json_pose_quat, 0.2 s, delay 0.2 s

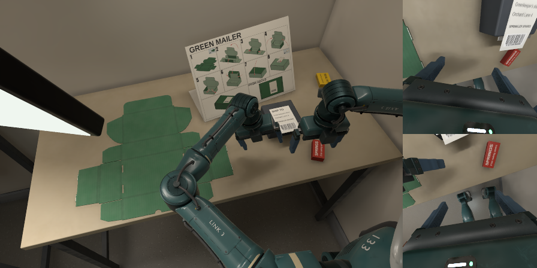R 415 31 183, 0 0 -100, 0 -100 0, 110. L 509 145 87, -5 -34 -94, -12 -93 35, 110. Base. Camera 35 359 857, 58 -2 -82, -12 -99 -7
{"right": {"position": [0.415, 0.031, 0.183], "rotation": [0.000, -1.000, 0.000, 0.000], "gripper": 0.110}, "left": {"position": [0.509, 0.145, 0.087], "rotation": [0.175, 0.982, -0.065, -0.012], "gripper": 0.110}, "base": [0.000, 0.000, 0.000]}

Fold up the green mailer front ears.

{"left": {"rotation": [0.176, 0.982, -0.065, -0.011]}, "base": [0.028, 0.029, 0.099]}
